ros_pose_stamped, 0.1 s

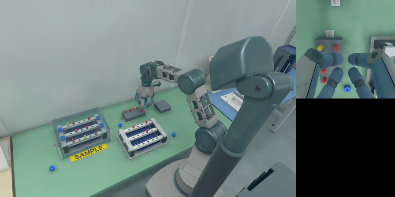R 583 -59 116, -2 1 -100, -69 72 2, 20, tips 0 -19 157, 19 0 157, 0 20 158, -20 0 158. Base. Camera -150 453 921, 62 -45 -64, -52 -85 10
pose: {position: {x: 0.5831, y: -0.0592, z: 0.1163}, orientation: {x: 0.372, y: -0.928, z: -0.006, w: 0.006}}
gripper: {position: 0.0200}
thumb: {thumb_x: 0.0000, thumb_y: -0.0192, thumb_z: 0.1572}
index: {index_x: 0.0192, index_y: 0.0000, index_z: 0.1575}
middle: {middle_x: 0.0000, middle_y: 0.0198, middle_z: 0.1579}
ring: {ring_x: -0.0196, ring_y: 0.0000, ring_z: 0.1577}
base: {forward: 0.0000, left: 0.0000, turn_left: 0.000}

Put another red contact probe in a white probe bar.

pose: {position: {x: 0.6077, y: -0.0688, z: 0.0852}, orientation: {x: 0.372, y: -0.928, z: -0.002, w: 0.001}}
gripper: {position: 0.0198}
thumb: {thumb_x: 0.0000, thumb_y: -0.0190, thumb_z: 0.1574}
index: {index_x: 0.0187, index_y: 0.0000, index_z: 0.1574}
middle: {middle_x: 0.0000, middle_y: 0.0199, middle_z: 0.1578}
ring: {ring_x: -0.0197, ring_y: 0.0000, ring_z: 0.1577}
